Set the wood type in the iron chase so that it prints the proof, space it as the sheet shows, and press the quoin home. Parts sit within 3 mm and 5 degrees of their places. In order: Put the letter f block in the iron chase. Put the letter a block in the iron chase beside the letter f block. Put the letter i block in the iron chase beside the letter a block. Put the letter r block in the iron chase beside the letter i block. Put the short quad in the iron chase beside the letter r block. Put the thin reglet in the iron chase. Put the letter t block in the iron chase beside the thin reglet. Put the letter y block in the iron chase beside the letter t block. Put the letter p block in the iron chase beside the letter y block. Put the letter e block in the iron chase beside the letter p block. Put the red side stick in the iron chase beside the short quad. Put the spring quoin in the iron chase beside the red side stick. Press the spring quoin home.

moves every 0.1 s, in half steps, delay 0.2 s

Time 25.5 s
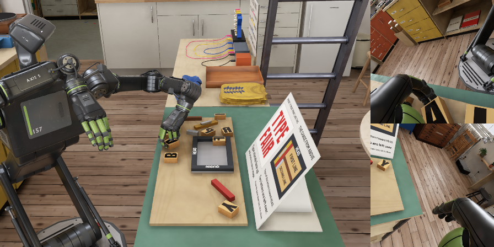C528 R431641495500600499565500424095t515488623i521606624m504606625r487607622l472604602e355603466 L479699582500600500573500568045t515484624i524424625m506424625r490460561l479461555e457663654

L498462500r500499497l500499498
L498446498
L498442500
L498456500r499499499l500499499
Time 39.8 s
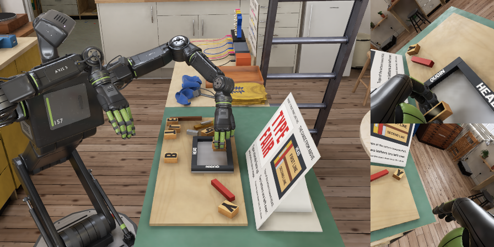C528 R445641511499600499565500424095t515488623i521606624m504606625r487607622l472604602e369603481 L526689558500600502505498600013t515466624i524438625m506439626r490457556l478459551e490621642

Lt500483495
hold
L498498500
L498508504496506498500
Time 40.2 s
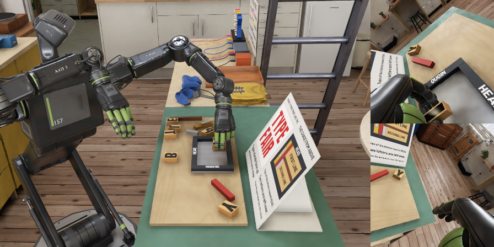C528 R445641511500600499565500424095t515488623i521606624m504606625r487607622l472604602e369603481 L526689558500600501505499600013t515466624i524438625m506439626r490457556l478459551e490621641

L499518508494510497500
L501522508
L500522504
L498518500500500498500
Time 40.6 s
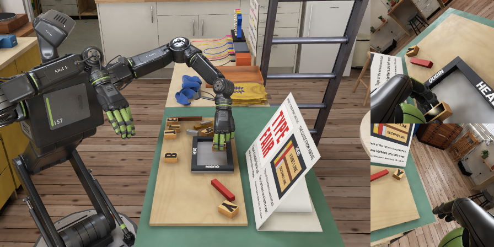C528 R445641511500600499565500424095t515488623i521606624m504606625r487607622l472604602e369603481 L527691558501600499509501600013t515467625i524438625m506439626r490457556l478459551e490623642

L500516500
L502510500
L504502498
hold
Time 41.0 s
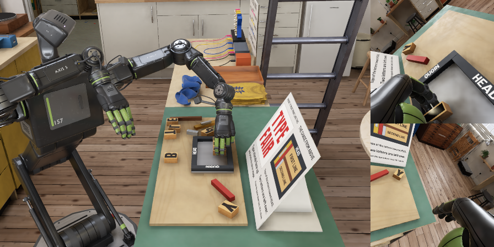C528 R445641511500600499565500424095t515488623i521606624m504606625r487607622l472604602e369603481 L527696559502600499510501600013t515467625i524438625m506439626r490457556l478459551e491625642

hold
Lt500487496i499506498m500507497
Lt500495499i500502499m500502499
Lt500501500i500499500m500499500
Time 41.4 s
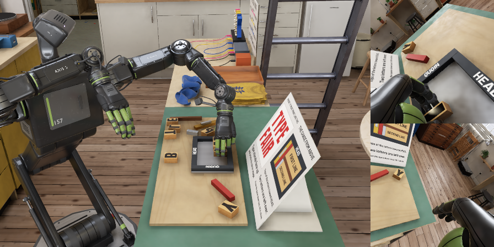C528 R445641511500600499565500424095t515488623i521606624m504606625r487607622l472604602e369603481 L528697559502600499510501600013t515467625i524438625m506439626r490457556l478459551e491625641

L500498502t500503500i500497500m500497500
Lt500503500i500497500m500497500
hold
Lt499503500
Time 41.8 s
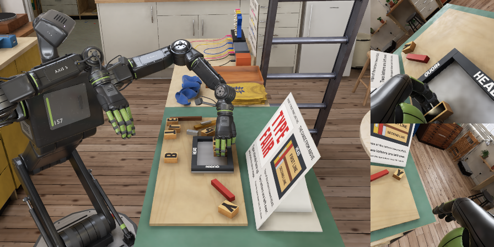C528 R445641511500600499565500424095t515488623i521606624m504606625r487607622l472604602e369603481 L528697559502600498509501600017t516469625i524436625m506437626r490457556l478459551e491625641

Li500502500
Lt499504500
hold
L498496500502500500500t499505501
L496494496518498500500
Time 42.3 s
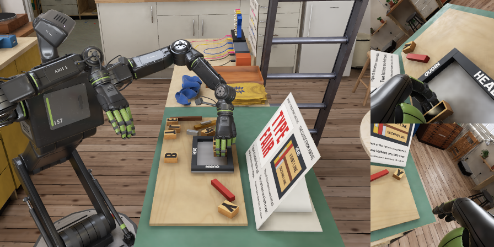C528 R445641511500600499565500424095t515488623i521606624m504606625r487607622l472604602e369603481 L528697559502600499509501600018t516468624i524436625m506435626r490457556l478459551e491625641

L497492492538496500500t499505501
L495488487552496499500
L493488485558496498500t500502500
L495490491549496497500t500499499r500502503l500501501
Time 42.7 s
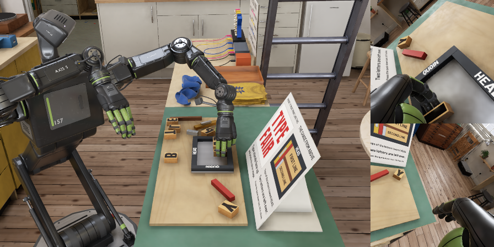C528 R445641511499600499565500424095t515488623i521606624m504606625r487607622l472604602e369603481 L528696558502599513508487599021t515472625i524437625m506435626r490457556l478459551e492619633

L498494502530496497500i500499500r500502506l500502505
L499496514514498499500t500498499r500501504l500501504
L498496520t500499500m500500499r500500503l500501503
L498496520r500500502l500500502
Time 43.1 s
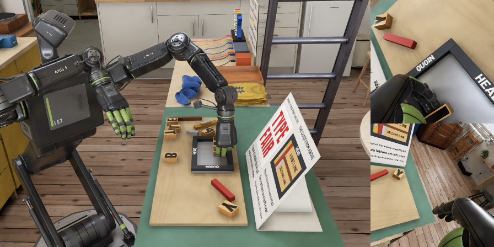C528 R445641510500600500565500424095t515488623i521606624m504606625r487607622l472604602e369603481 L528694558502589546504454589022t515473624i524436625m506435626r490459559l478460553e491610614

L498498518
L499498514r500500502l501500502
L499496510r500500502
L498496500r500500502l501500502
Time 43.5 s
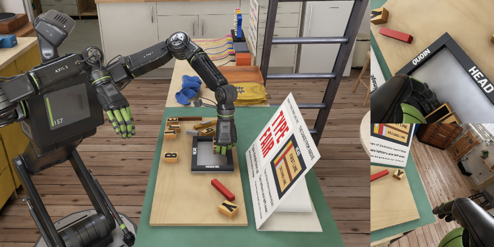C528 R445641511500600499565500424095t515488623i521606624m504606625r487607622l472604602e369603481 L528694562502588547504453588021t515472624i524436625m506435625r490459562l478460557e491610616

L497494490r500500502
L495476485i499501500m500501500e495488485
L495460487r500501501l500500501e491480491
L495468493r500501501
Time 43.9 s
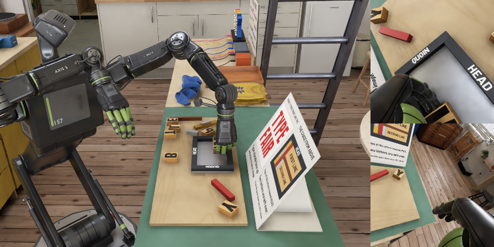C528 R445641511500600499565500424095t515488623i521606624m504606625r487607622l472604602e369603481 L528694562502588547504453588022t515472624i524435625m506435625r490459565l479461559e491610616

L496488498
hold
L498498500
L500496504498500500500t500506500i501493500m500493500
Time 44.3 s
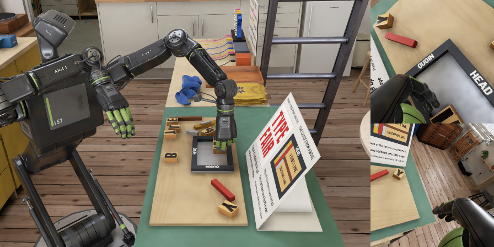C528 R445641511500600499565500424095t515488623i521606624m504606625r487607622l472604602e369603481 L528689561502588547504453588021t515472624i523436625m506435625r490460566l479461560e490607615

L504490524486496499500t500515500i501484500m500484500
L509484549472494497500
L517480578460490498500i500491500
L521482592456486498500
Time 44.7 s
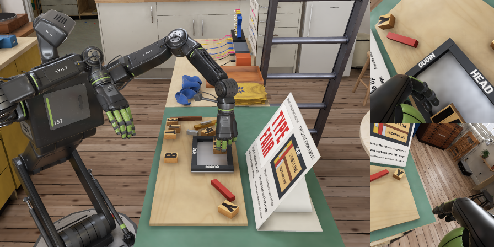C528 R445641511500600500565500424095t515488623i521606624m504606625r487607622l472604602e369603481 L528688562502590543503456590034t515477624i524429625m506428625r490460566l479461560e490607620

L520490588462486498500
L516494580472488499500
L515498572480490500500e472634582
L516504566486492501500e475666550
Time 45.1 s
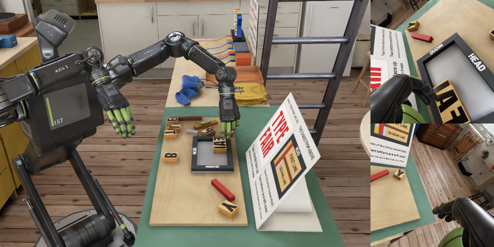C528 R445641511500600499565500424095t515488623i521606624m504606625r487607622l472604602e369603481 L533686580501599514494486599052t515487624i524420625m506419625r490460566l479461560e485621651

L518508568490490501500e476654520
L516510568496488500500e477596510
L512510561500490500500e481550508
L506504541502494500500
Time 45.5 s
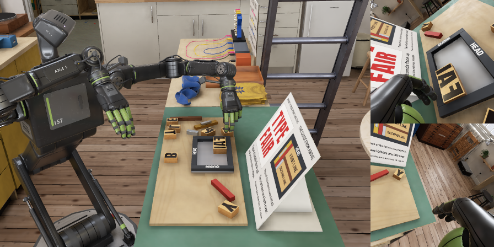C528 R445641511500600500565500424095t515488623i521606624m504606625r487607622l472604602e368603481 L537687594500600500487500599052t515487624i524420625m506419625r490460566l479461560e480653663

L502498518
hold
L498498502
hold
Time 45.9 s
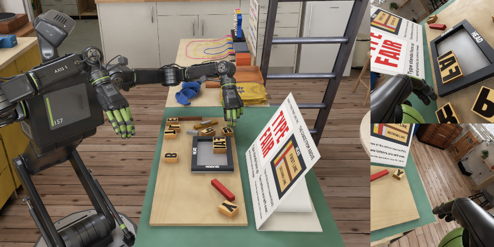C528 R445641511500600499565500424095t515488623i521606624m504606625r487607622l472604602e368603481 L539689602500600499482501598052t515487624i524420625m506419625r490460566l479461560e477660664

Le501512494
Le501524488
Le504532482
Le504534478
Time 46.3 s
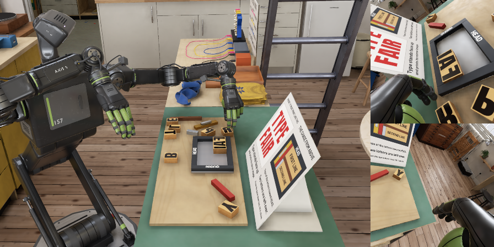C528 R445641511500600499565500424095t515488623i521606624m504606625r487607622l472604602e369603481 L539689603500600500482500598052t515487624i524420625m506419625r490460566l479461560e477661664

Le504534476
hold
hold
L498496500
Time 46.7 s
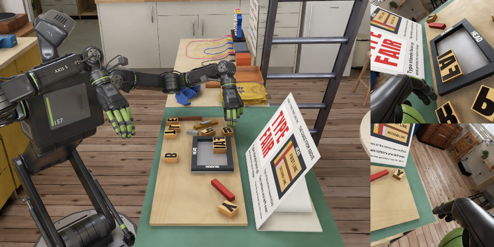C528 R445641511500600499565500424095t515488623i521606624m504606625r487607622l472604602e369603481 L539689603500600500482500598052t515487624i524420625m506419625r490460566l479461560e477668659

hold
hold
L496518500500498500500
L496538502
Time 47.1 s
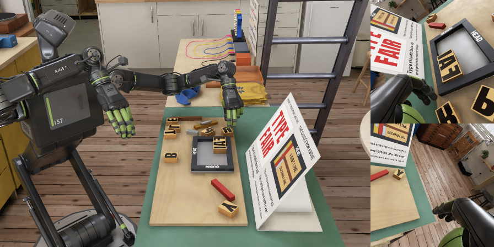C528 R445641511500600499565500424095t515488623i521606624m504606625r487607622l472604602e369603481 L539689603500600500482500598052t515487624i524420625m506419625r490460566l479461560e478669659

L496542502
L498534500
L496520500
hold
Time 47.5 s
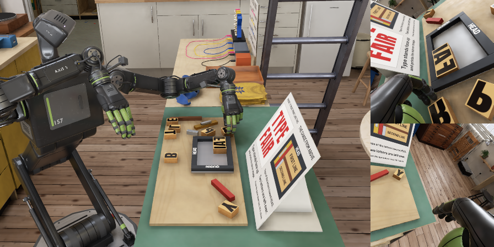C528 R445641511500600499565500424095t515488623i521606624m504606625r487607622l472604602e369603481 L539696603500600500481500598052t515487624i524420625m506419625r490460566l479461560e476673659

L498496500
hold
Lt500494500i500505500m500505500
hold
Li500505500m500505500
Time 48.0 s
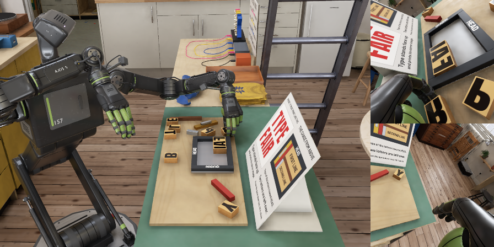C528 R445641511500600499565500424095t515488623i521606624m504606625r487607622l472604602e369603481 L539698603500600500481500598052t515487624i524420625m506419625r490460566l479461560e475674659

Li499501500m500501500
Lt501489499i499504500m500504499r500500498l500500498
Lt501482497i499507499m500507498r500500497
Lt501482497i499508499m500508498l501500497
Lt501482497i499510499m500509498r500500497
Lr500500497l501499498
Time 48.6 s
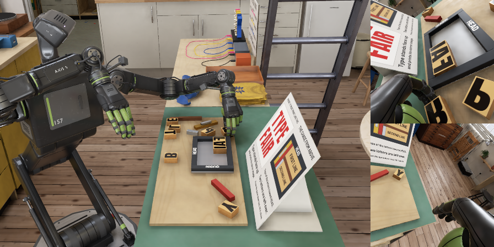C528 R445641511500600499565500424095t515488623i521606624m504606625r487607622l472604602e369603481 L539698603500600500481500598046t515483625i524422626m506422625r490460564l478461558e475674659

Lr500500497l500500498
Lr500500497l500500498
L498492500
L498470500r500499497l500499498
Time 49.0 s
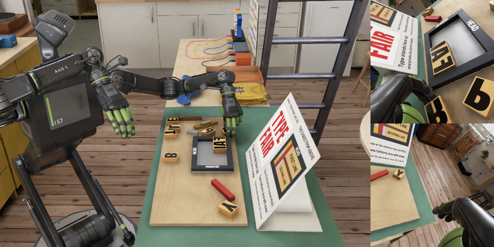C528 R445641511500600499565500424095t515488623i521606624m504606625r487607622l472604602e369603481 L539698603500600500481500598045t515483625i523423626m506423625r490460561l479460555e475674659

L496444496500496500500
L489434471500476500500
L481440444500454500500r499499498l500499498
L475458423500436500500
